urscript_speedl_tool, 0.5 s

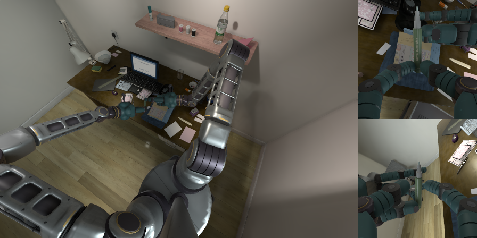R -238 881 629, -98 14 12, 19 81 55, 29, tips 0 -30 231, 37 164 206, 0 27 234, -37 165 206. L -290 913 568, 49 68 55, 87 -39 -30, 8, tips 0 20 231, 37 -149 219, 0 -16 234, -37 -149 219. Camera 1115, 0 89 46, 100 0 0

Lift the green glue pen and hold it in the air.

speedl(in_tool([0.001, 0.004, 0.053, 0.01, 0.00, 0.01]), a=5) # right
rq_move(238) # right
set_thumb([0.000, 0.012, -0.003]) # right
set_index([0.000, -0.008, 0.007]) # right
set_middle([0.000, -0.025, -0.007]) # right
set_ring([0.000, -0.012, 0.010]) # right
speedl(in_tool([0.001, 0.000, 0.000, 0.00, 0.00, 0.00]), a=5) # left
rq_move(255) # left
set_thumb([0.000, 0.000, 0.000]) # left
set_index([0.000, 0.000, 0.000]) # left
set_middle([0.000, 0.000, 0.000]) # left
set_ring([0.000, 0.000, 0.000]) # left
